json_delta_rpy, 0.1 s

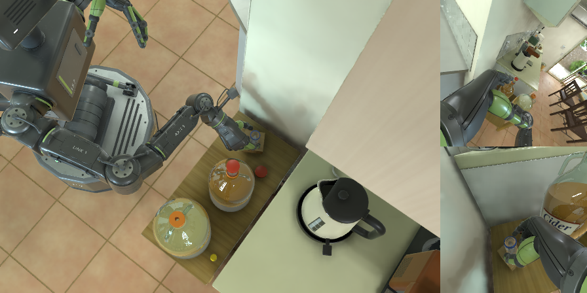R 665 -64 80, 54 34 -77, 54 -84 0, 30, tips 15 16 124, 15 78 126, 6 44 74, -10 40 66, -21 39 59. L 323 -72 542, 19 -88 -43, -96 -25 10, 96, tips 15 12 123, 21 -106 124, 4 -106 125, -13 -107 122, -28 -104 102. Base. Camera 653 -532 1399, -6 30 -95, 98 20 0

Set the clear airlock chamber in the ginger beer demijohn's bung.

{"right": {"grip": 0.25, "thumb": {"thumb_x": 0.2, "thumb_y": 5.9, "thumb_z": -0.4}, "index": {"index_x": 0.1, "index_y": -5.2, "index_z": 0.0}}}
